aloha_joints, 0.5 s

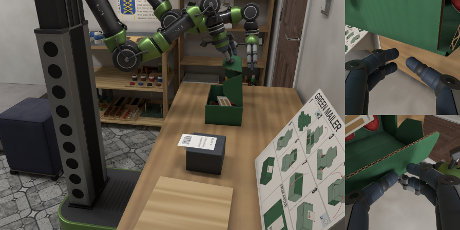R joints -18 16 109 -10 -106 -64, 600 -8 1053, 40 59 -70, -7 79 61, 12, tips 0 -15 145, 12 14 147, -12 15 147. L joints -7 35 70 4 -97 -86, 688 42 996, 5 -70 -71, 14 71 -69, 10, tips 0 13 144, 12 -14 146, -12 -14 146. Torso joints 695. Base. Camera 581 -1217 1378, -17 88 -44, 98 18 -1
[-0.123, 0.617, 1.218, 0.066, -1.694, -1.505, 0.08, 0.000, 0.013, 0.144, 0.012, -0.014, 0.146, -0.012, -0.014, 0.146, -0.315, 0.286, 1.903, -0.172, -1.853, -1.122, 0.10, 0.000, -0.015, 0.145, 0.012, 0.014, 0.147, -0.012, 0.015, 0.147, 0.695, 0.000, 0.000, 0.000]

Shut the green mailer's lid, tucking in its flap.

[-0.199, 0.538, 1.353, 0.054, -1.736, -1.429, 0.10, 0.000, 0.016, 0.146, 0.012, -0.015, 0.147, -0.012, -0.014, 0.146, -0.361, 0.133, 1.912, -0.221, -1.673, -1.013, 0.11, 0.000, -0.016, 0.146, 0.012, 0.014, 0.147, -0.012, 0.014, 0.147, 0.695, 0.000, 0.000, 0.000]
